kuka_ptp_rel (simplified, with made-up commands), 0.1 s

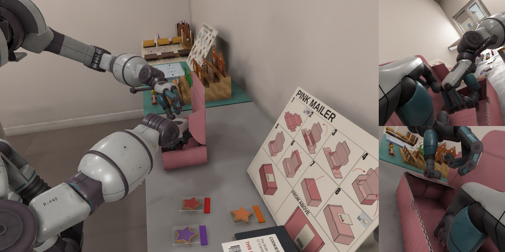R joints 43 49 -46 117 63 -39 -8, 586 -69 19, 12 32 -94, 56 76 33, 0, tips 29 54 100, 28 50 149, 8 54 93. L joints 57 53 -62 118 93 -16 -36, 583 -5 111, 25 -59 -77, -30 71 -64, 26, tips 24 -26 133, 25 -90 135, 8 -54 93. Torso joints 514. Base. Camera 518 -1003 571, 10 89 -45, 99 -15 -9

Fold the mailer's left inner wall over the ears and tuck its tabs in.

R: PTP_REL {A1 0.00, A2 -0.03, A3 0.00, A4 0.03, A5 -0.10, A6 -0.05, A7 0.08}
L: PTP_REL {A1 -0.28, A2 1.49, A3 1.23, A4 0.32, A5 2.39, A6 -1.55, A7 -1.53}
L: GRIP(26.5)
